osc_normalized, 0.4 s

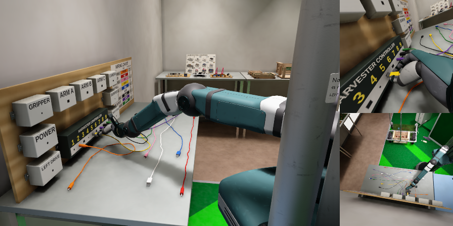R 756 528 70, 24 87 -42, 96 -27 0, 2, tips 14 36 124, 16 61 126, 6 45 63. Base. Camera -290 388 491, 93 -18 -31, -19 -98 -1

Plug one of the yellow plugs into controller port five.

[0.023, -0.012, -0.018, 0.001, -0.005, -0.007, 1.00, 0.007, -0.006, -0.001, 0.000, 0.000, 0.000, 0.000, 0.000, 0.000, 0.000, 0.000, 0.001]
